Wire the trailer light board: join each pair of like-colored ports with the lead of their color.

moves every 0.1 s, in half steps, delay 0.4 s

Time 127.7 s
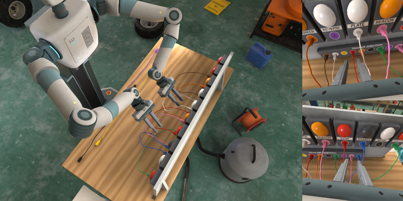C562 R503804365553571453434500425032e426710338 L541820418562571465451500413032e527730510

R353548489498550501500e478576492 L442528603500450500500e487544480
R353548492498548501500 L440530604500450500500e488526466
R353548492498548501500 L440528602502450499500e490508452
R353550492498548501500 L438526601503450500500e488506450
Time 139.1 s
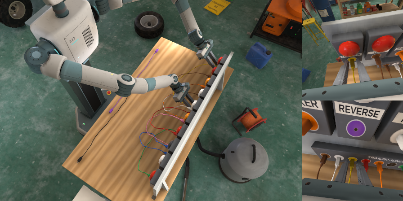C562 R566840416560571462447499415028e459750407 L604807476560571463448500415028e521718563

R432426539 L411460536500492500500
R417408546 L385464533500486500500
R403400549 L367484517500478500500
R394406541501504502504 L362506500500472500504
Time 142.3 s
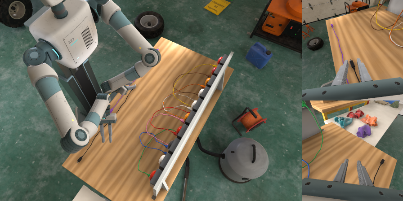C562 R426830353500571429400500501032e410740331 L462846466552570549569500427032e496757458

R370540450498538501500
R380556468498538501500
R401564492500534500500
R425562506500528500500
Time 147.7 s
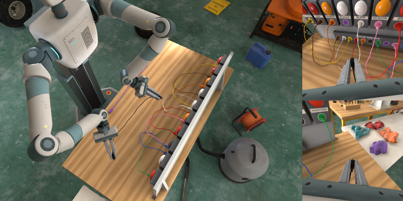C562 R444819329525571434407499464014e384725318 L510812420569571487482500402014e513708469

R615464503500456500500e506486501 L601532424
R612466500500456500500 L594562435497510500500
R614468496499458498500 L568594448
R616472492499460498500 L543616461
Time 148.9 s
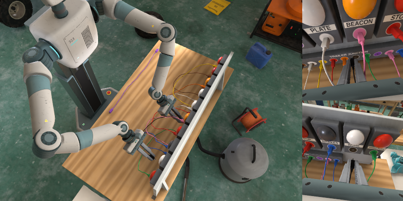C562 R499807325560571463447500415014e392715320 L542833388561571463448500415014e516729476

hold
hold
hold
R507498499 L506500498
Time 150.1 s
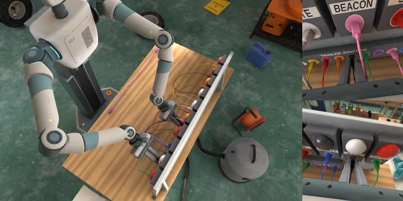C562 R507807320560571463448500415014e396717321 L544840384560572464448500414014e513735472

R517498492 L518498491
R507498497 L509498495
R500498503 L501498502
R498498504 L500498503
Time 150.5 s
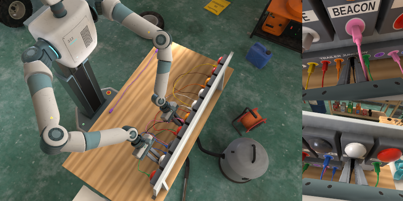C562 R509807319559573464448500415014e399717322 L546840383559573465448500414014e512736471

L500498503
hold
hold
R501498502499498498514 L501498502499500498514
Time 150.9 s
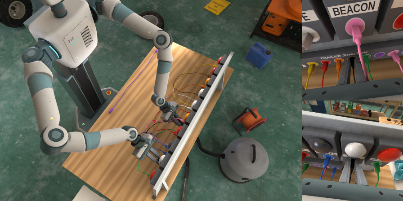C562 R509807319559572464448500415014e399717322 L546840383559572464448500414014e512736471

hold
L501498502
hold
R494494505 L494494505
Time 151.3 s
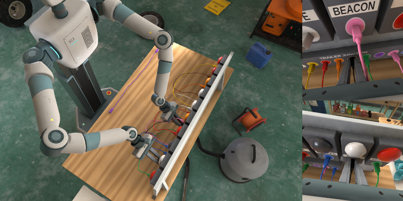C562 R509807319560571463448500415019e398717322 L546840383560572464448500414014e513736472

R475482517 L480476516
R452466536500502500500e473480491 L461454528e514460512
R425460560500508500500e463480486 L438428542
R408464581500514500500e468488489 L423412551
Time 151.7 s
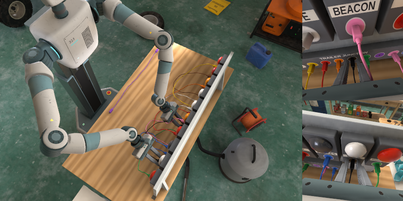C562 R509808319560571464448500414028e397718321 L546840383560571464448500414028e513736472

R405486596500522500500e493510498 L416404562500498500500
R412508604500530500504e525530508 L418408571500496500504
R417528610500538500500e557548521 L430428592500488500500
R422538614498542501500e581558530 L445450613500480500500
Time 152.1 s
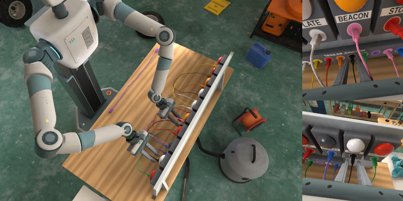C562 R501803325560571462447500415028e393715320 L540833387560571463448500415028e515730474

R423542615498544501500 L464476634500470500500
R422544617498544501500 L480496644500466500500
R420546618500544500500e603584561 L488510651500462500500
R420546618500542500500e614568575 L492516653500462500500
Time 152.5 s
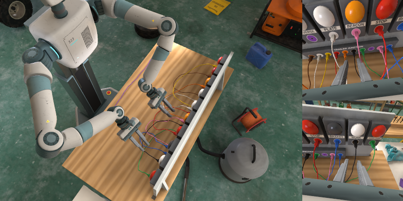C562 R486804341553571453433501426032e393718320 L527819399561571465451500413032e519719479

R422544617500542500500e627548591 L492520653503460500500
R422542617498542501500e635532605 L493520654503460500500
R420542618498544501500e635526617 L493520654502460499500
R420542618498544501500e626524622 L490520654502460499500
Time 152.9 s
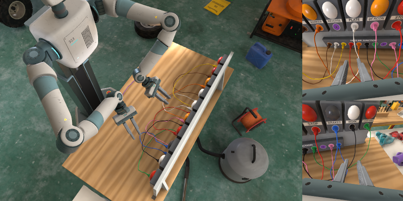C562 R473812359540571442417501444032e408730328 L523818421566571476468499405032e522719487

R420544618498544501500e615524628 L490518651500460500500
R419544616501544502500e602522634 L490518651500460500500
R417544617501544502500e593518638 L490518651502460499500
R417544617501544502500e581516640 L488518651502462499500
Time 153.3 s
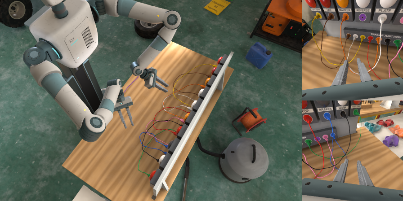C562 R461819377525571434406501465032e429737343 L521821446570571492489500401032e525724497

R416548616500544500500e569520637 L488518651502462499500
R417554610500544500500e543544617 L486516649500462500500
R415564599500544500500e514572591 L486518649502460499500
R415574583501540502500 L485516648502460499500
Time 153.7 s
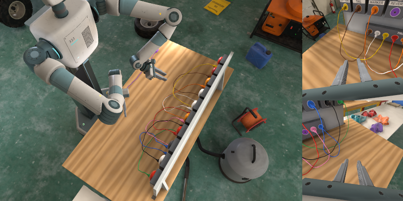C562 R448826396508571430401500488032e446741365 L520825471570571507511499401032e527731510

R425576560501534502500 L484518646503462500500
R440568540503528500500 L485516648503462500500
R462546523502518499500 L485518648500462500500e483500613
L485518648500460500500
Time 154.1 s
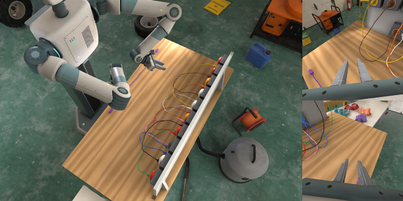C562 R434836414491570429401500513032e455748386 L518828495567571522532499405032e527735526

L481522646500460500500
L476528642502460499500
R497500500 L466544630502460499500
L459556615502460499500e460536581
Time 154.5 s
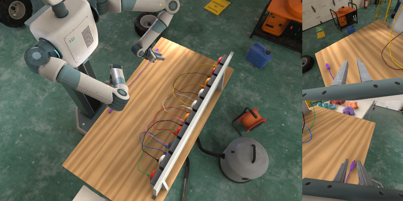C562 R425846421480570432404500528032e451761392 L515831519560571536552500414032e524738544

L455564587500464500500e462546558
L456562561500470500500
L469544532500482500500
hold
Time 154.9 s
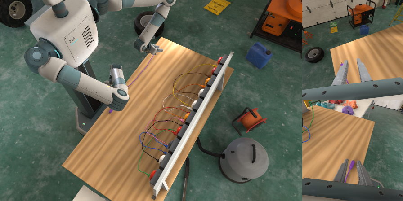C562 R425846421480571432404500528032e451762392 L511837542551571549570500428032e519738561

hold
hold
hold
hold
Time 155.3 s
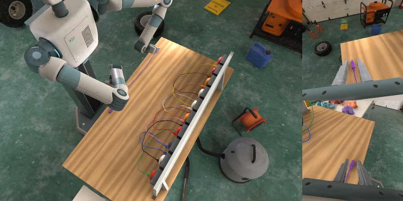C562 R425847421480571432404500528032e450762392 L505846552542571557580500440032e514746568

hold
hold
R495500497 L495496497
hold
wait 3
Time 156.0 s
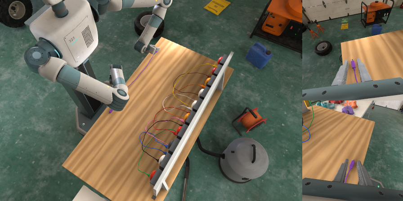C562 R425847421480571432404500528032e450762392 L505847552542571557580500441032e514746568

R495522494500502500500 L501520504500498500500
R494542489500504500500 L505540509
R494552487 L506552511
R496544488 L506544508500498500500
R497528493 L502528503
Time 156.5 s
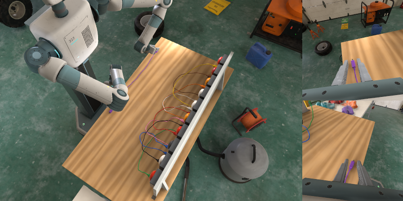C562 R424847421480571432404500528032e450762391 L504847552542571557580500441032e514747568

hold
R497504500
hold
R497500500500500500468 L497498500500500500468
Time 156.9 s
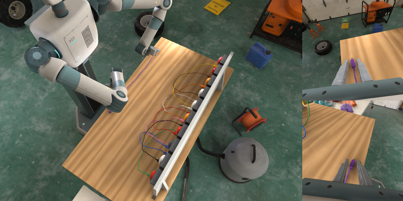C562 R424854419479571432405500530032e448765391 L506854553541571557581500441032e513750567

hold
hold
hold
hold
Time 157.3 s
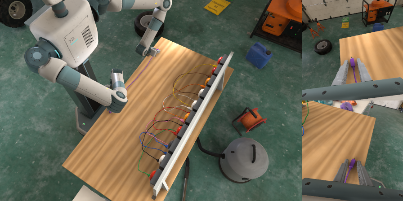C562 R424856419479571432405500530032e448766391 L506856553541571557581500442032e513751566

hold
R510468497500494500500 L505472491500506500500
R527438492500488500500 L514444479500512500500
R547406482500480500500 L526414462500520500500
R562392471500472500500 L533400445502526499500
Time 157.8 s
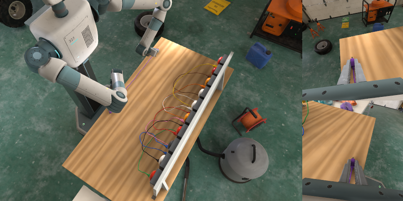C562 R424856419479571432405500530014e448766391 L506856553541571557581500442014e513751566

R577390456500464500500 L540400425502530499500e525446483
R587400443500458500500 L543408409500534497500e529448466
R596418431500454500500 L546424394500538497500
R598432424499450498500 L546440381502542499500
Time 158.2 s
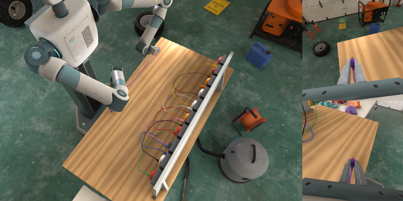C562 R429846417484571431403500523014e451760390 L509847550544571554577500436014e514746568

R598442421499450498500 L545454374500542500500
R598448421499450498500 L544460370500542500500
R598450421498450501500 L543464368499542498500
R600452423500450500500 L543464368499544498500
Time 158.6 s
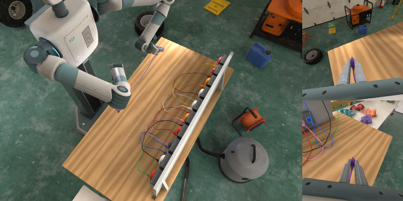C562 R444830408500571430400500499014e456742384 L516833535555571544563500422014e518738564

R598450421500448500500 L543466368500544500500e521462430
R598450424500448500500e446424410 L542466367500544500500e520454433
R597450423500450500500e423454385 L542466367500544500500e516454431
R595452424502450499500e402486368 L539464366499542498500e515456442
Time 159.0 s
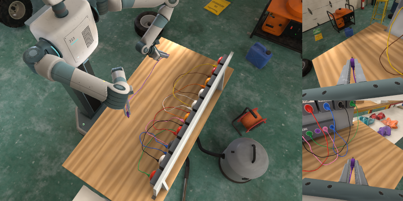C562 R460822395520571432404500471014e455724376 L524827514564571530543500410014e523734552

R597452423500450497500e389492368 L539464366499542498500e507476464
R597452423500448497500e385494379 L537464368500542500500e506478472
R600454423500450497500e389492397 L539466369500544500500e505472471
R604460422499452498500e396502412 L539464369497544500500
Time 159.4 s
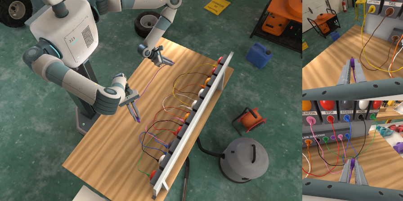C562 R477814383537572441416499445014e448710363 L532822493569571514520501402014e527727541

R610482420499460498500e422512437 L540464368497544500500
R611508421500470497500e452534462 L539466366497544500500e502474468
R607542429e479530481 L539466369500544500500e501484476
R597572445502492499500e511576507 L539466369500542500500
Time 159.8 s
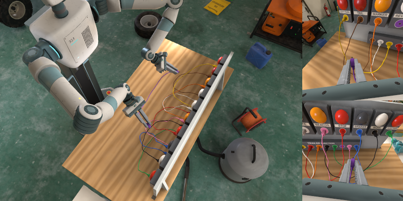C562 R494807371553572454435499424014e431708343 L539816471570571498496501400014e528723534

R576602470 L541468372500542500500
R556622496 L544472375497540500500
R545626521 L552478386497532500500
R542618536 L561486403497524500500
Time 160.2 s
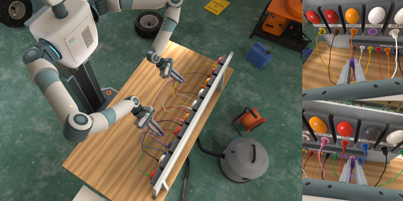C562 R512809359560571463448500415014e421711335 L546811449567571480472500404014e528717529

R538598544502502499500 L561494426
R532574543 L554502449498508501500
R521546532 L536502471
hold
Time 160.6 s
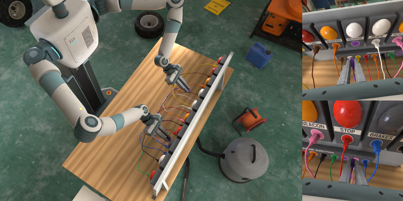C562 R522828357560571464449499414014e426727339 L555807429562571467453500412014e529714523

hold
hold
hold
hold
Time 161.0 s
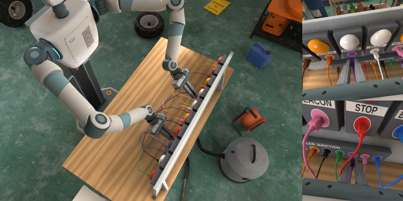C562 R528840363560571464448500415014e433739347 L563808421560571463448499414014e528713518

hold
hold
L498500504
hold
hold
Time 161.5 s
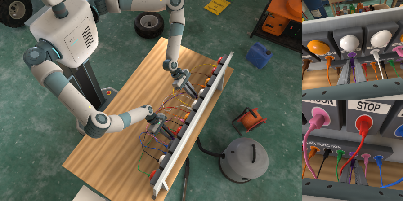C562 R528840364560571464448500415014e433739348 L564807421560571463448499414014e528713517

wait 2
L496498498502500499500
L496496495
R505498496 L499496493
R509496493 L504496492500500497500e498496478
R516496488 L508496491e498498478
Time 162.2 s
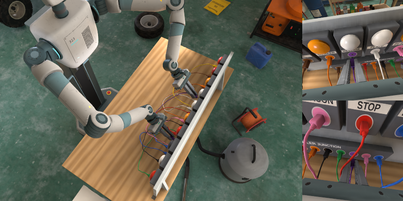C562 R528840364560571464448500415014e433739348 L564808421560571463448499414014e528714518

R518496488 L514496489
R526498482 L525496483
R532498479 L532498479
R528496480 L529496482
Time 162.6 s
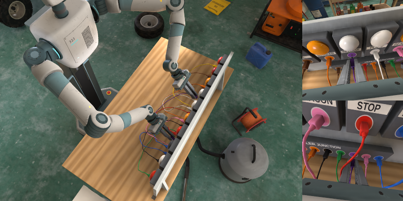C562 R529840363560571464448500415014e433739349 L564808420560571464448500414014e528713516

R525498483 L525498483
L518498488
L515498490
R508498494 L506498495
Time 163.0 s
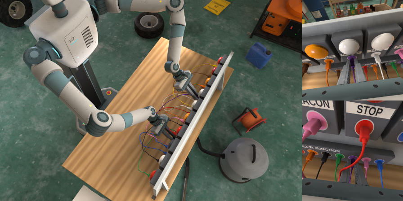C562 R532840361559572464448500415014e435739350 L567808418560571464448500414014e528713514

R497498500 L497498500
R496498501 L496498501
hold
hold
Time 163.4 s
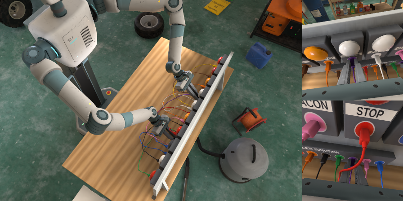C562 R533840361559572464448500415014e435739351 L568808418560572464448501415014e528713512

hold
R499498498500500500514 L497498500500500500514
hold
hold
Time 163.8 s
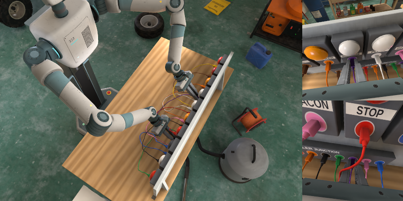C562 R533840361560571464448500415014e435739350 L568808418561571464448501415014e528713514

hold
R493492503 L495494504
R479476512 L483486511
R460454524 L466476522
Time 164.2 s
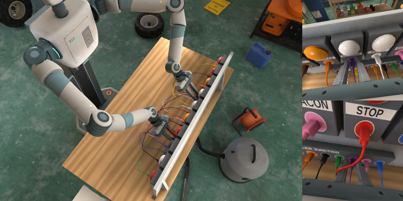C562 R533840361560571464448500415028e435739350 L568808418560571464448500415028e528713514

R439432539e483452470 L445466534
R425416547e481440467 L431460542
R416406552e478436466 L421460548
R413402554500500500504e479436471 L416464552500500500504
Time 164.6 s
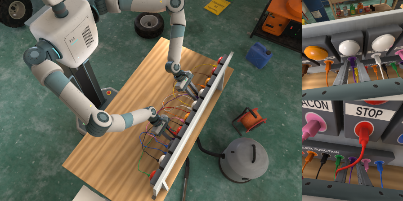C562 R532839361560571464448500415028e434739349 L567807418560571464448501415028e528713514

R414400553 L413470554
R414400553 L411476556
R416398552 L411480556e499496524
R418398551498502501538 L410484554500500500538e499496518
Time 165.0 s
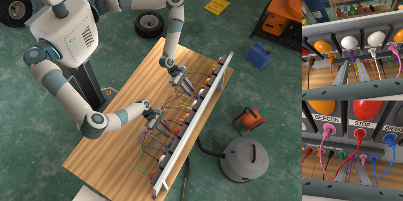C562 R521827368560571464448500415028e431730344 L557802424561571464448500415028e528709520

R422402547 L416488552e499498511
R431412542 L427488546
R451440529 L451492532
R474468516
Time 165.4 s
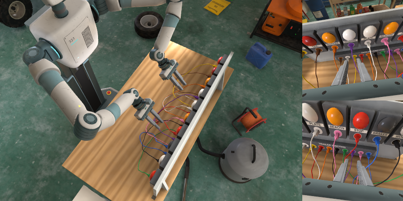C562 R508811376560571464448501415032e427720339 L543797433561571463448500415032e528707526

R491488505
hold
hold
hold
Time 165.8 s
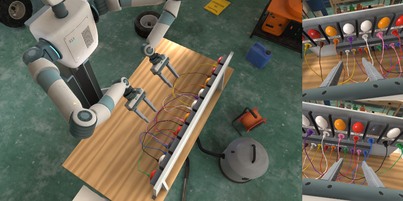C562 R496797383560571463448500415070e426711338 L531796440561571463448500415070e528707529

hold
hold
R497498502 L494496499
R497498502
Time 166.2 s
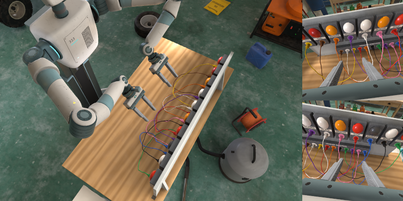C562 R496795383560571463447500415070e426710338 L530796441560571463448500415070e528707529

hold
hold
hold
hold
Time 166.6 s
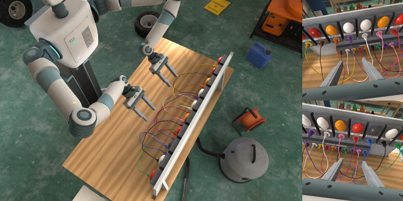C562 R495795384560571463447500415070e426710338 L530796441560571463448500415070e528707529

hold
hold
hold
hold
